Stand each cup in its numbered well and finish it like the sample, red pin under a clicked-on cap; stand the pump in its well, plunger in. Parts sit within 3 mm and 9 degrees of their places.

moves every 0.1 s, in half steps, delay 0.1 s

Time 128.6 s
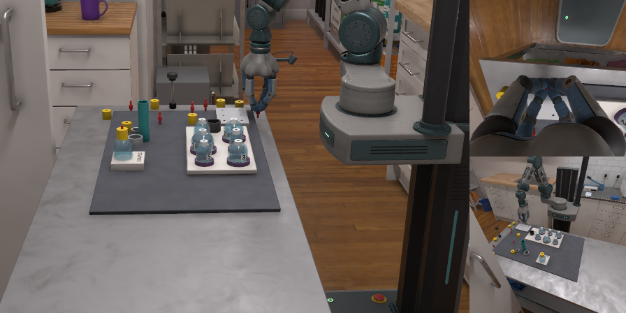C523 R516677774499600500442499419002t500490658i510500658m500511658r489500657e560555758

R482466408
R481468400i488500493m500488493
R482470397
R482470397
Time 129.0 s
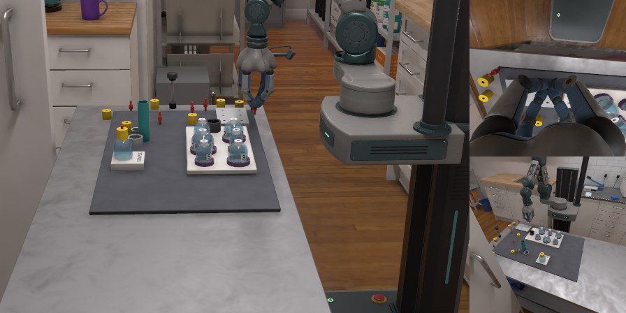C523 R512669754499600500442500419001t500490657i509500657m500510657r490500657e563552750

R482470397
R482470397
R482470397
R480470398
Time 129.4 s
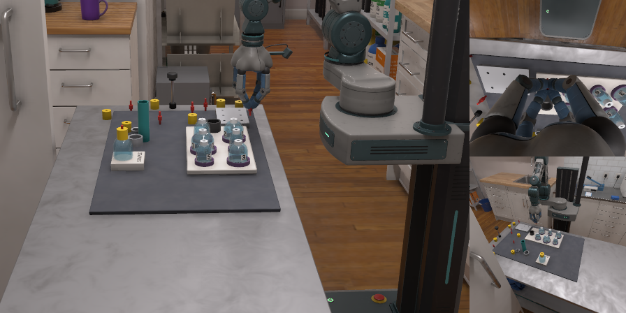C523 R509663733499600500442500419001t500490657i509500657m500510657r490500657e562551745

R480470396
R482472395
R482470397
R482470397
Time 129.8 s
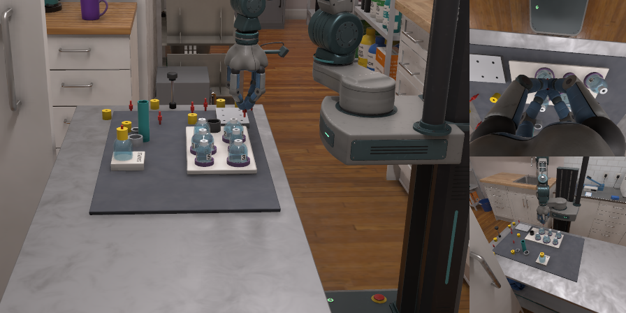C523 R505657714499600500442500419001t500490657i509500657m500510657r490500657e558550742

R480474398
R480480398
R483492401
R485506409e460516447
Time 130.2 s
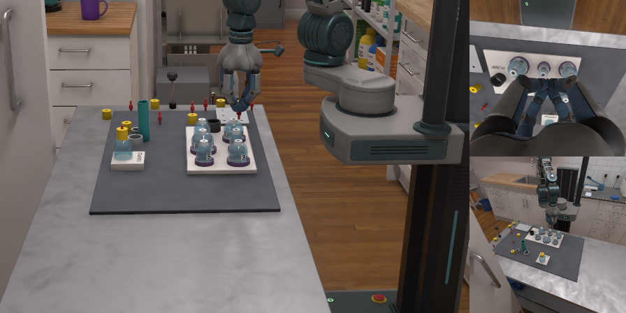C523 R501652690500600500442500419001t500490657i509500657m500510657r490500657e546551731

R489524437
R495534468
R497524488
hold
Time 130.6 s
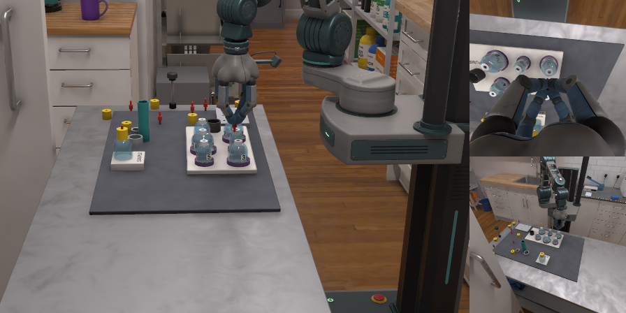C523 R499657678500600500442500419001t500490657i509500657m500510657r490500657e541554723

hold
hold
hold
R509506502498500498500
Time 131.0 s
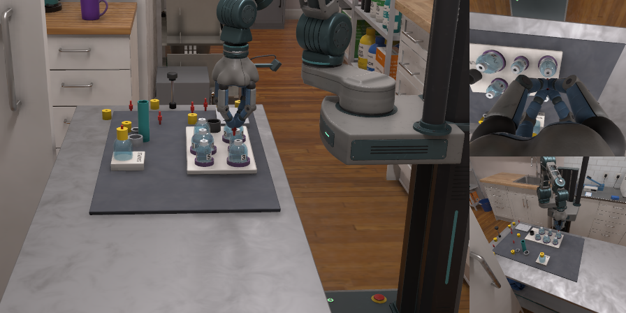C523 R499657678500600500442499419001t500490657i509500657m500510657r490500657e541554724

R519514504
R517518503
R508518500
R500520500
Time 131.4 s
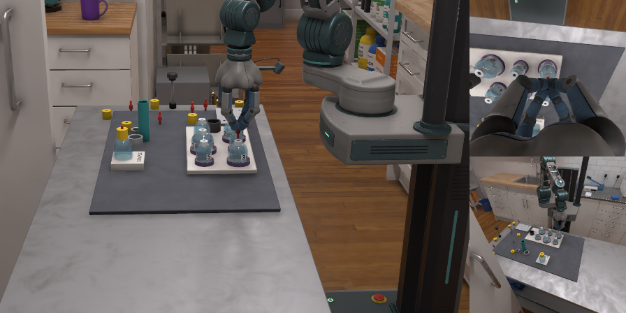C523 R502659679500600499442499419001t500490657i509500657m500510657r490500657e542554724

R500520500500500498500
R500514500
hold
hold
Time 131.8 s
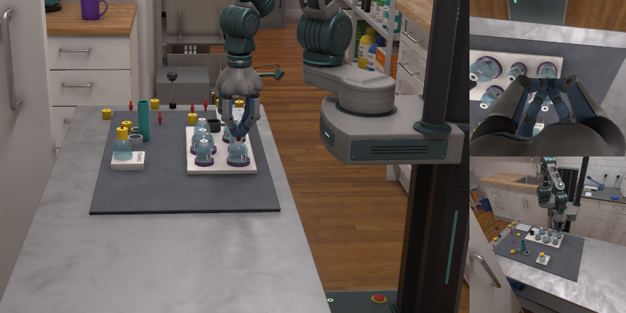C523 R502663678501600498442499419001t500490657i509500657m500510657r490500657e540555722

hold
Rt500504498i494500497m500494497r506500497
R500502500t500501500i500500499m500501500r499500500
Rt500498500i502500500m500502500r498500500
Rt500496500i504500500m500504500r496500500
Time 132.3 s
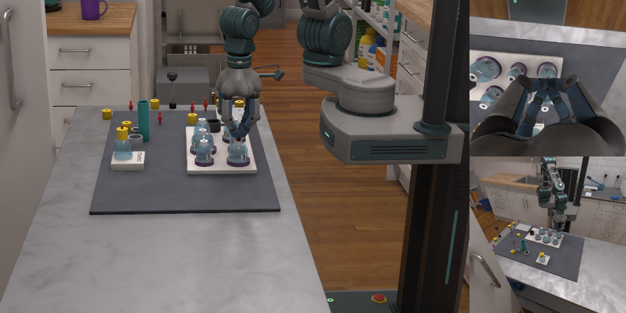C523 R502663678501600498442499419004t500489658i511500658m500512658r488500658e540555722

Rt500489500i511500500m500510500r490500500
Rt500490500
hold
Rt500498500i503500500
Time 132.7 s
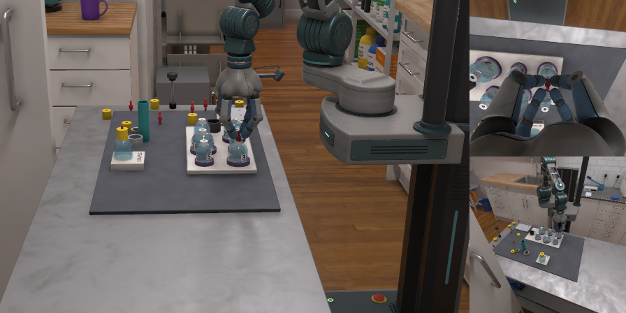C523 R502663678501600498442499419023t500479657i521500658m500521658r479500658e540555722

R498490502m500501500r499500500
R497470505
R486458519
R468460544
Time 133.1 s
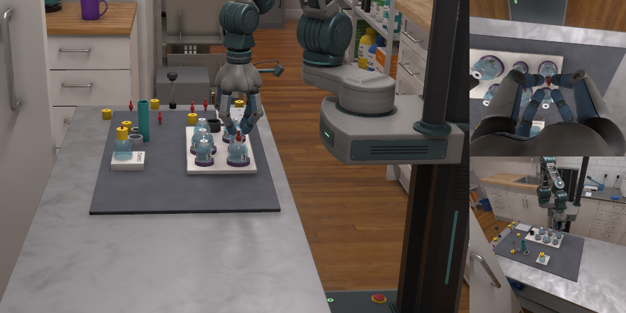C523 R501658680501600498442499419024t500479657i522500658m500522658r478500658e542554725

R451474568t500495500i504500500m500504500r496500500
R440490584
R435504589i504500500
R433514590t500499500
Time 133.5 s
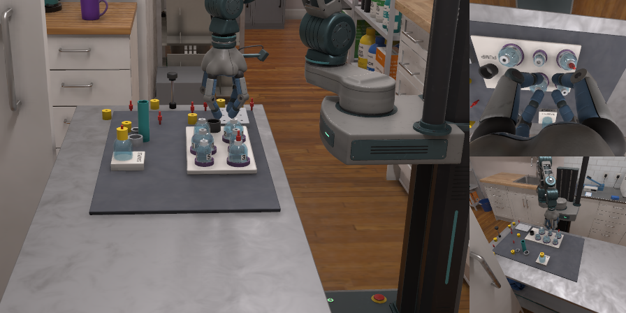C523 R489655696501600498442499419032t500474657i525500658m500525658r475500658e541554731

R434522592502500502500
R434524592
R436524591
R435524589
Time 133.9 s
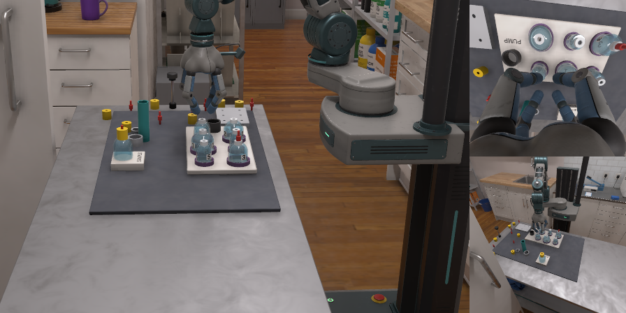C523 R475660715501600499442500419033t500474657i526500658m500526658r474500658e533557735

R435524589
R435524589
R435524589503502503500e455536530
R435524589
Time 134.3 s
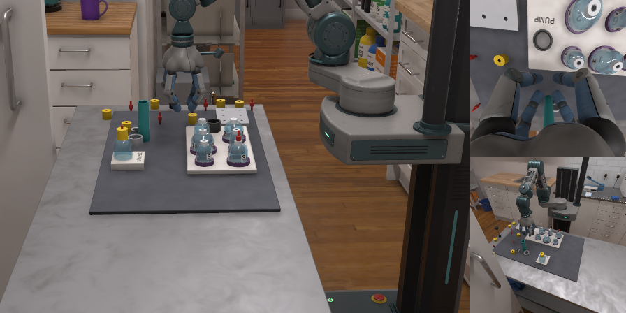C523 R461665734501600499442500419033t500474657i526500658m500526658r474500658e523563741

R435522589
R435522588
R444524573
R460526553
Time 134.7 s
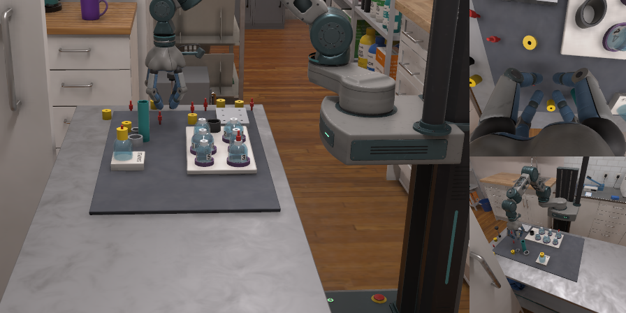C523 R448670752501600499441500419033t500474657i526500658m500526658r474500658e512572748

R476522530
hold
R498502500
hold
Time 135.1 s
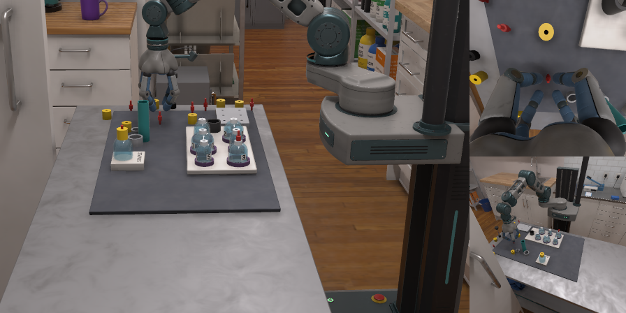C523 R445673756500600500441500419033t500474657i526500658m500526658r474500658e509575749

R500500500
R500502500t500505500i495500500m500494500r506500500
R502512498
R502524498t500505500i495500500m500494500r506500500
R502528500t500505500i495500500m500494500r506500500
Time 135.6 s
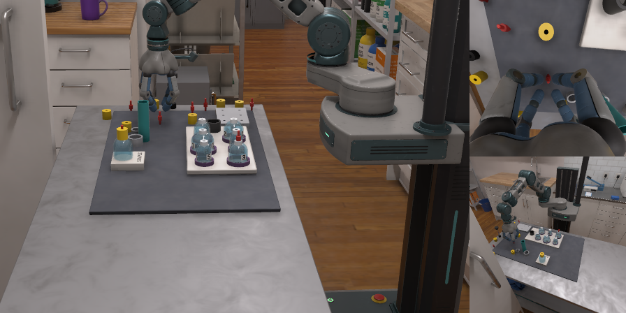C523 R446674756500600500441500419024t500478657i522500658m500521658r479500658e509576749

R500524500t500505500i495500500m500494500r506500500
R500512500t500505500i495500500m500494500r506500500
Rt500505500i495500500m500494500r506500500
R500500500t500505500i495500500m500494500r506500500
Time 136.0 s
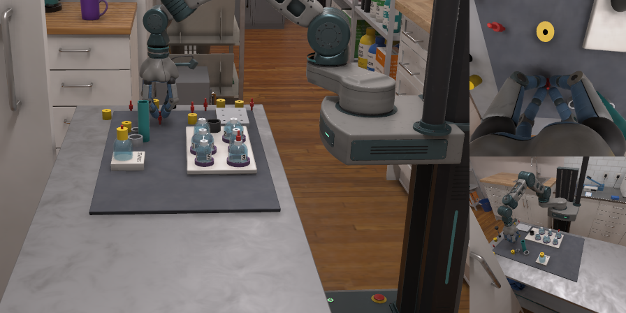C523 R446678756500600500441500419012t500484657i517500658m500515658r485500658e508577749

Rt500505500i495500500m500494500r506500500
Rt500505500i494500500m500494499r506500499
Rt500505500i494500500m500496499r506500499
Rt500502499i498500499m500496498r503500498
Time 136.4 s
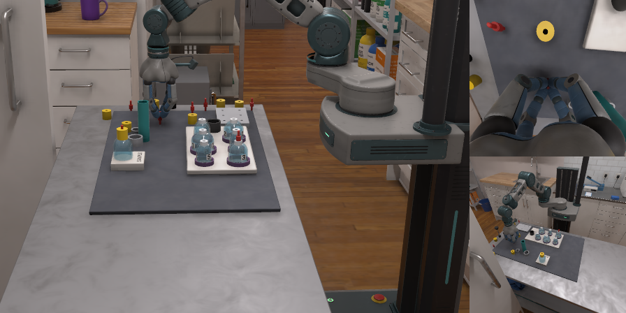C523 R446678756500600500441500419003t500489658i512500658m500510659r490500659e508577749

R501490496t500504497i494500496m500491496r508500496
R504472491t500507495i489500493m500487493r513500493
R512456469t500509495i486500492m500485491r515500492
R524450440i487500493m500486492r514500492
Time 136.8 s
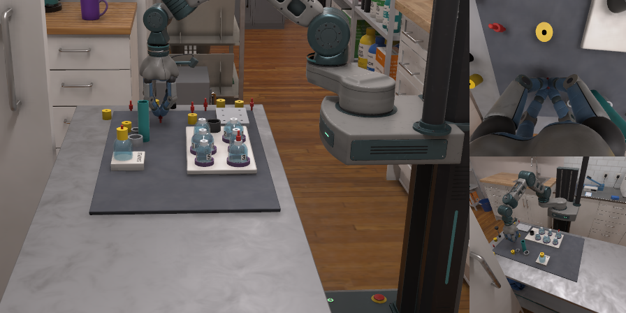C523 R446675755500600500441500419001t500489657i511500658m500509658r491500658e510574748

R533456413
R538466402e539468461
R541476397
R543480397
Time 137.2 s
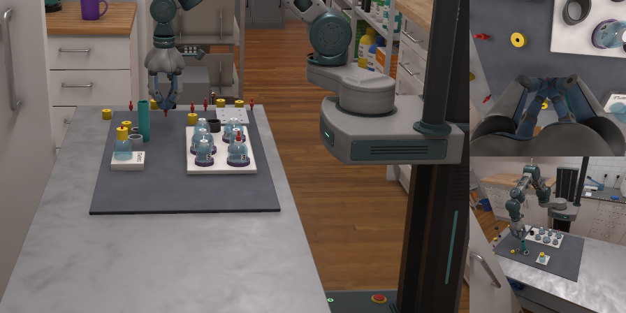C523 R453666737499600500441500419000t500489657i511500658m500509658r492500658e518566740

R541480395
R539480396
R541480397
R541480395
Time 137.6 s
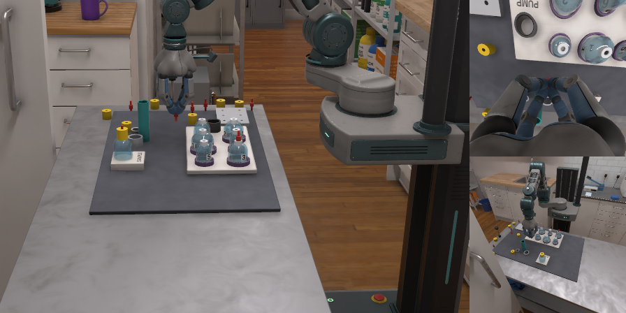C523 R462662715499600500441500419000t500489657i511500658m500509658r492500658e524561731

R541480395
R541480395
R541482397
R538482402
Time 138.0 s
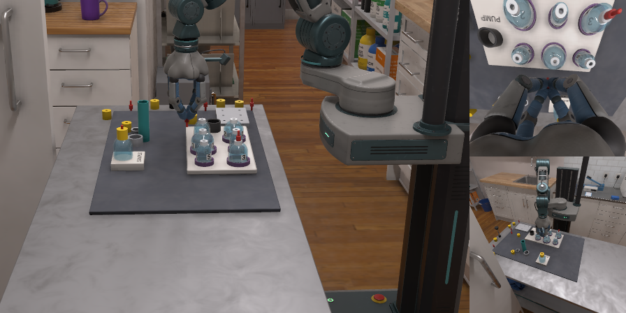C523 R470658696499600500441500419000t500489657i511500658m500509658r492500658e527559725

R532488418e506502470
R524500440
R515506466
R505504485
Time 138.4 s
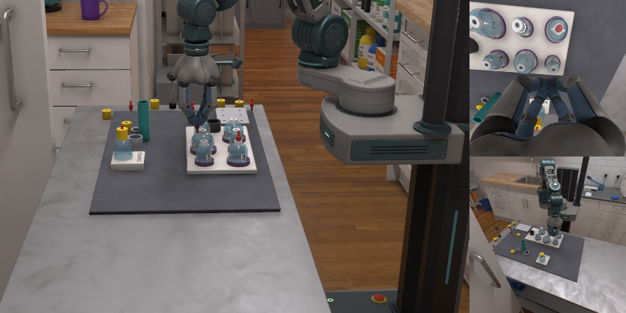C523 R477656678500600500441500419000t500489657i511500658m500509658r492500658e528559717

hold
hold
R511506502498500500500
R521512504496500501500
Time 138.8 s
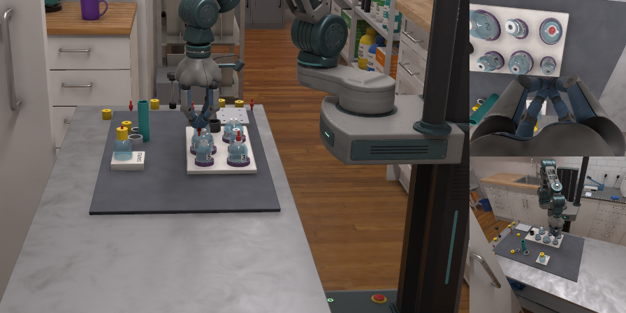C523 R477657677500600500441500419000t500489657i511500658m500509658r492500658e528559717

R519516504
R507518503
R500522498
R500520498
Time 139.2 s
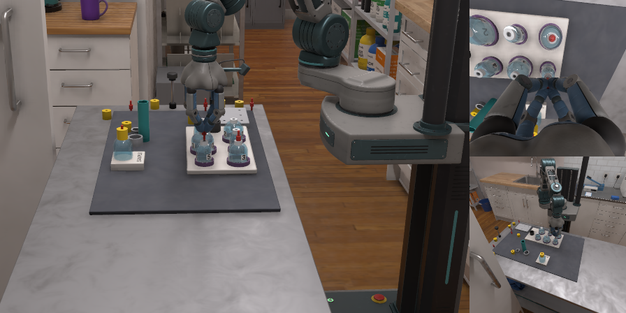C523 R480661677499600498441498419000t500489657i511500658m500509658r492500658e529559717

R500512500
hold
hold
hold
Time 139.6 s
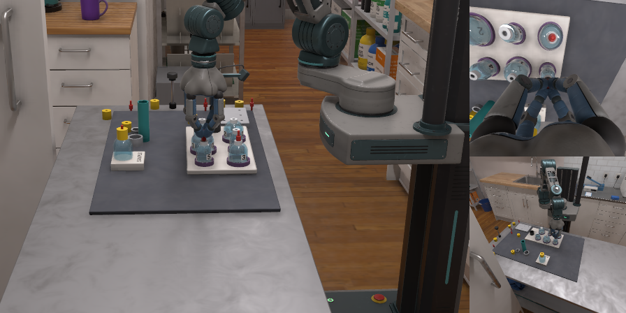C523 R480663677499600498441498419000t500489657i511500658m500509658r492500658e528559717

R502502500t500504498i493500496m500493496r506500496
R500504500t500501500i499500500m500501500r499500500
Rt500498500i502500500m500502500r498500500
Rt500496500i504500500m500504500r496500500
Rt500489499i510500499m500511499r488500499
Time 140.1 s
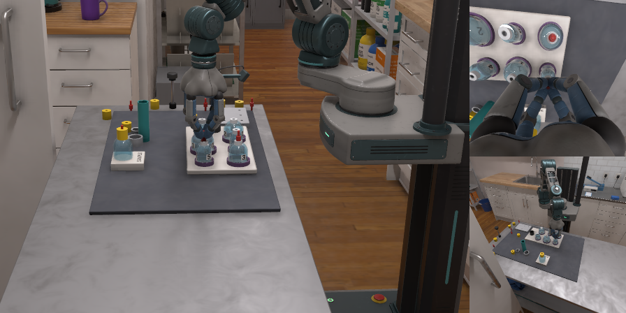C523 R480663677499600498441498419004t500488658i513500658m500511659r489500658e528559717

Rt500489500i511500499m500512499r488500499
Rt500494500i506500499m500508499r492500499
Ri502500500r497500500
R500490502
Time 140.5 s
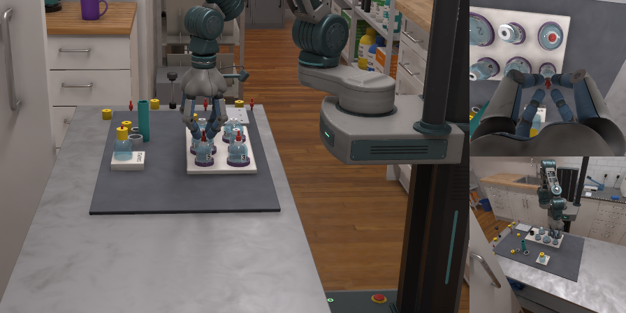C523 R480663677499600498441498419025t500478657i522500657m500522657r479500657e528559717

R501474504
R499466523
R495470552
R490484580t500496500i504500500m500504500r496500500
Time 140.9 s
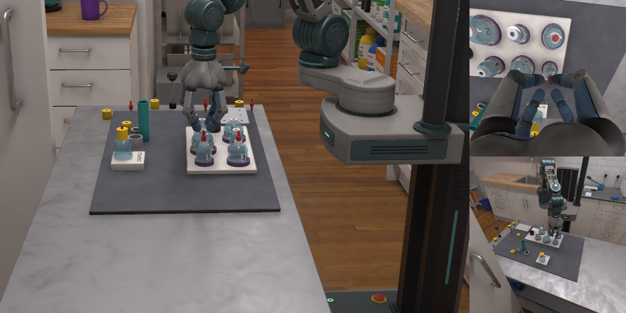C523 R480658680499600498441498419025t500478657i522500657m500522657r478500658e530558719

R486498597
R486508605
R486514607r498500500
R486516607
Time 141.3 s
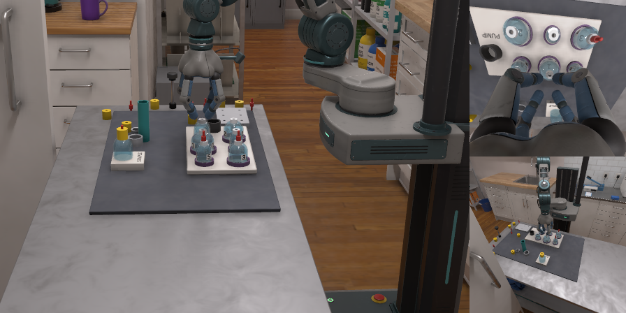C523 R477658703499600498441498419032t500475657i526500657m500526657r475500658e534556731

R486518607502500500500
R486516607e502510540
R488516607e501512541
R488516607e496512540
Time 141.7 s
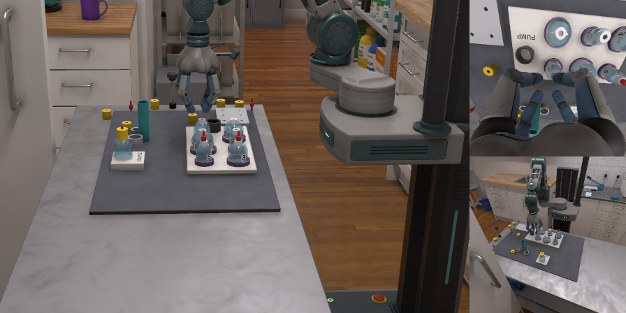C523 R474662723500600498441499419032t500474657i526500657m500526657r474500658e534557737

R486518605e490512539
R486518605e490514541
R488518607502500502500e488516541
R486516607e491520543
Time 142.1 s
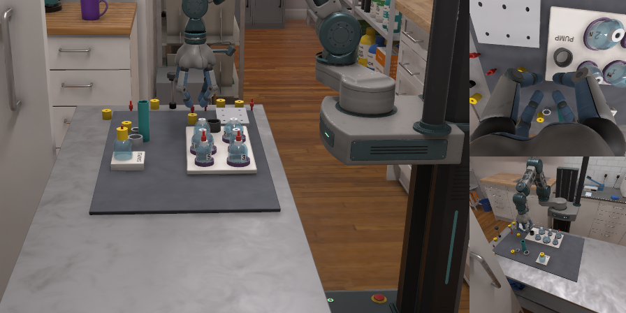C523 R471666748500600499442499419032t500474657i526500657m500526657r474500658e532561748

R486516605
R486516605502500500500
R487516603
R490518586
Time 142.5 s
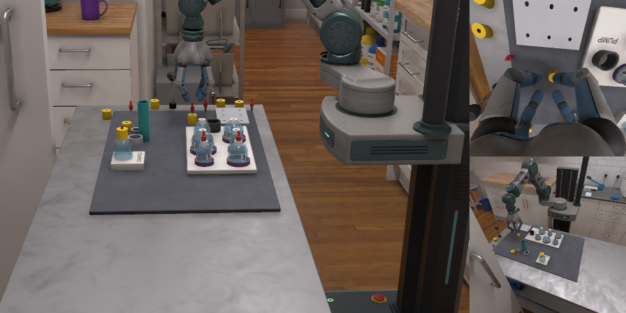C523 R468669770500600499442500419032t500474657i526500657m500526657r474500658e528566757

R493522563
R495518536
R497510513
R498502502
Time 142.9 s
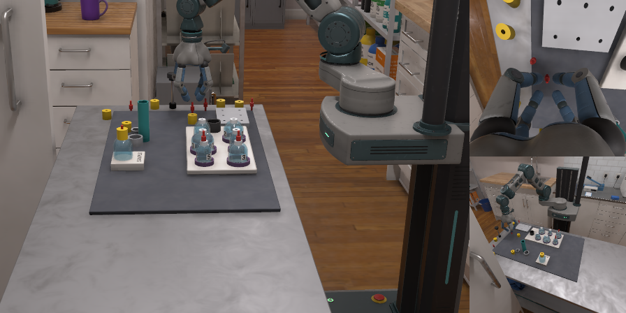C523 R467673779500600499442500419032t500474657i526500657m500526657r474500658e525569762

hold
hold
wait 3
R502500498
hold
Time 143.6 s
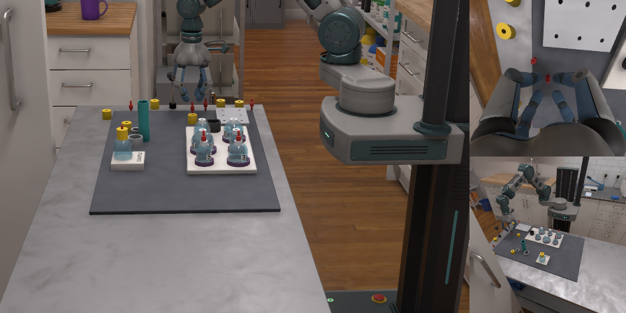C523 R467673779500600500442500419032t500474657i526500657m500526657r474500658e526569761

hold
hold
R500512500t500505500i495500500m500495500r505500500
R500524500
R500528500t500505500i495500500r505500500
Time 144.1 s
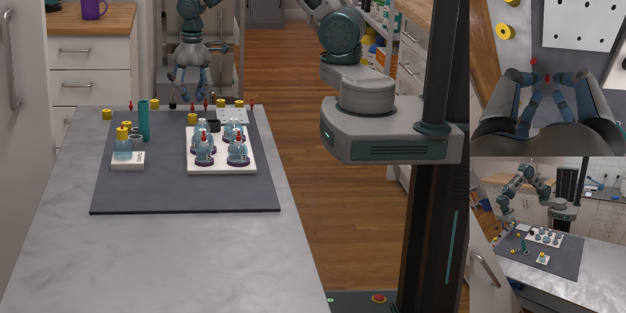C523 R467674779500600500442500419028t500477657i524500657m500524657r476500658e525570762

R498522500t500505500i495500500m500495500r505500500
R500514500t500505500i495500500m500495500r505500500
Rt500505500i495500500m500495500r505500500
Rt500505500i495500500m500495500r506500500
